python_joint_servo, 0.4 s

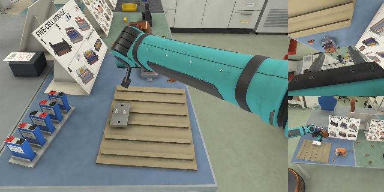R joints 59 3 99 -39 48 59, 362 -692 145, -11 -70 -70, 99 -16 0, 76. Base. Camera 424 -61 541, -12 -75 -65, -99 14 2
arm.servo_j([1.023, 0.054, 1.720, -0.676, 0.831, 1.035])
arm.gripper.move(0.076)
base.move(0.000, 0.000, 0.000)

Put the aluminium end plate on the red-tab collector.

arm.servo_j([0.866, -0.018, 1.847, -0.778, 0.905, 1.252])
